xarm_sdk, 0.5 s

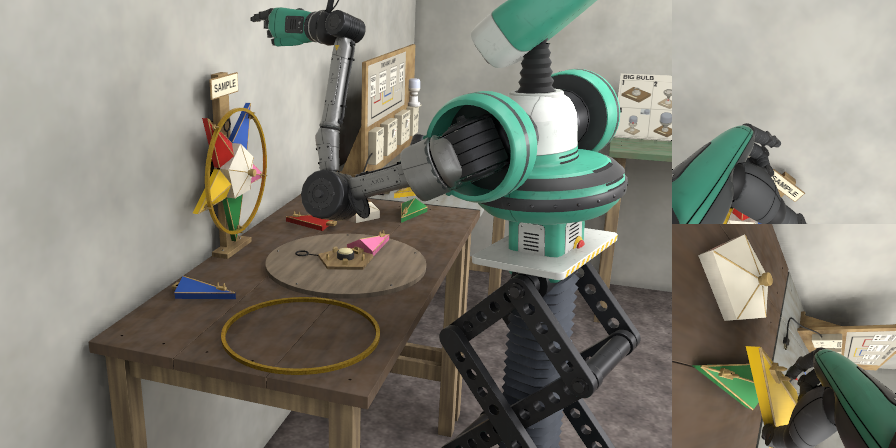R 594 -450 91, -9 -64 -76, 99 -15 1, 36, tips 16 12 124, 15 82 125, 6 45 63, -10 43 56, -22 42 51. L 555 157 610, 77 -63 -13, -64 -76 -10, 72, tips 15 12 123, 15 -106 124, 6 -44 74, -10 -40 66, -21 -39 60. Base. Camera -601 1357 720, 61 -73 -33, -77 -64 0
right.set_servo_cartesian([594.1, -450.5, 90.9, 179.3, 40.2, 81.0])
right.set_gripper_position(323)
right.move_thumb(16.2, 11.7, 124.4)
right.move_index(15.0, 81.6, 125.4)
right.move_middle(6.4, 44.7, 62.7)
right.move_ring(-10.3, 43.0, 56.1)
right.move_little(-22.1, 42.1, 50.7)
left.set_servo_cartesian([555.0, 157.3, 609.9, -143.6, -80.4, -76.1])
left.set_gripper_position(636)
left.move_thumb(15.1, 12.2, 123.0)
left.move_index(15.3, -105.6, 123.7)
left.move_middle(6.0, -43.6, 74.2)
left.move_ring(-10.0, -40.1, 66.4)
left.move_little(-21.0, -38.6, 59.7)
base.move(0.0, 0.0, 0.0)

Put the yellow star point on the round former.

right.set_servo_cartesian([557.7, -326.6, 91.3, 179.4, 40.4, 92.1])
right.set_gripper_position(188)
right.move_thumb(16.3, 23.6, 123.4)
right.move_index(15.8, 70.0, 124.4)
right.move_middle(6.4, 44.8, 62.6)
right.move_ring(-10.7, 42.4, 55.9)
right.move_little(-21.7, 42.1, 50.6)
left.set_servo_cartesian([554.7, 157.8, 610.0, -143.3, -80.5, -76.3])
left.set_gripper_position(634)
left.move_thumb(15.0, 12.0, 123.1)
left.move_index(15.6, -105.6, 124.2)
left.move_ring(-10.1, -40.3, 66.3)
left.move_little(-20.7, -38.5, 59.7)
base.move(0.0, 0.1, 0.0)
